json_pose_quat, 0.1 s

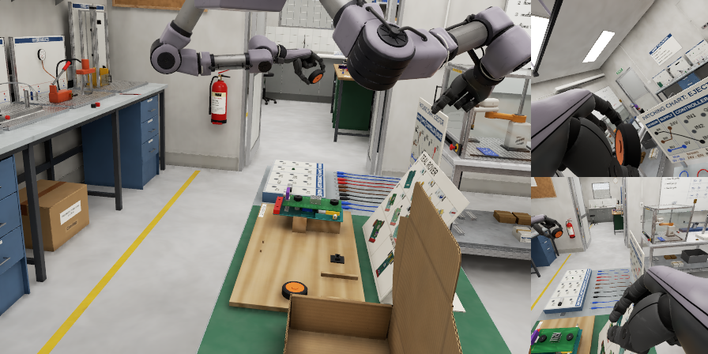R 400 -310 428, -40 47 -79, 76 65 0, 0, tips 15 37 124, 21 56 125, 5 43 74, -11 40 66, -27 38 59. L 399 310 430, 64 0 -77, -77 1 -64, 32, tips 15 -15 124, 24 -80 125, 5 -45 63, -12 -43 56, -28 -40 51. Base. Camera -413 -1171 597, 38 87 -31, 92 -38 6
{"right": {"position": [0.400, -0.310, 0.428], "rotation": [0.296, -0.395, -0.859, -0.136], "gripper": 0.000, "thumb": [0.015, 0.037, 0.124], "index": [0.021, 0.056, 0.125], "middle": [0.005, 0.043, 0.074], "ring": [-0.011, 0.040, 0.066], "little": [-0.027, 0.038, 0.059]}, "left": {"position": [0.399, 0.310, 0.430], "rotation": [0.243, -0.663, 0.666, -0.240], "gripper": 0.032, "thumb": [0.015, -0.015, 0.124], "index": [0.024, -0.080, 0.125], "middle": [0.005, -0.045, 0.063], "ring": [-0.012, -0.043, 0.056], "little": [-0.028, -0.040, 0.051]}, "base": [0.000, 0.000, 0.000]}

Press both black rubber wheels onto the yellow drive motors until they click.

{"right": {"position": [0.400, -0.309, 0.427], "rotation": [0.296, -0.394, -0.859, -0.135], "thumb": [0.014, 0.037, 0.124], "ring": [-0.012, 0.041, 0.065]}, "left": {"position": [0.399, 0.310, 0.431], "rotation": [0.243, -0.662, 0.667, -0.241], "gripper": 0.017, "thumb": [0.022, -0.059, 0.109], "index": [0.019, -0.030, 0.103], "middle": [0.005, -0.046, 0.063], "ring": [-0.012, -0.043, 0.055], "little": [-0.027, -0.040, 0.051]}, "base": [0.003, 0.018, -0.074]}
